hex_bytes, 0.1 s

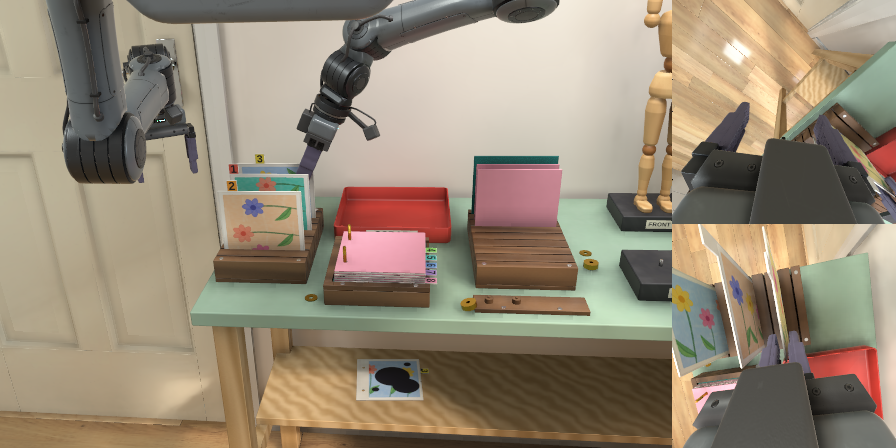R -79 457 1213, -42 91 5, 11 0 99, 16. L -352 452 1235, 0 100 0, 92 0 39, 94. Base. Camera 599, -2 43 90, 100 4 0

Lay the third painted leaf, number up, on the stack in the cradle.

804800819800800800D32800800800800800800000800800800
